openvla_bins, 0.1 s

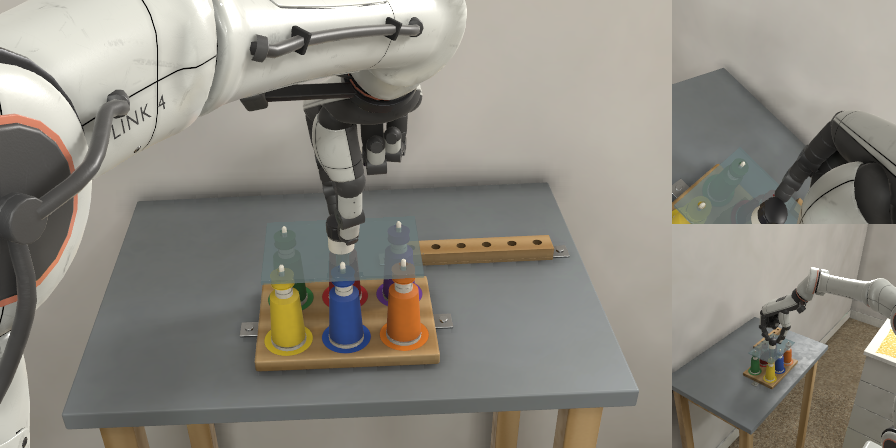R 7 -11 866, 4 83 56, -21 -54 82, 12, tips 20 44 177, 22 91 179, 10 63 99, -14 59 88, -31 58 79. Camera 627, -5 -83 -55

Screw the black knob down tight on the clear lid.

128 128 128 128 128 128 34 127 128 128 129 128 128 128 128 128 128 128 128 128 128 128
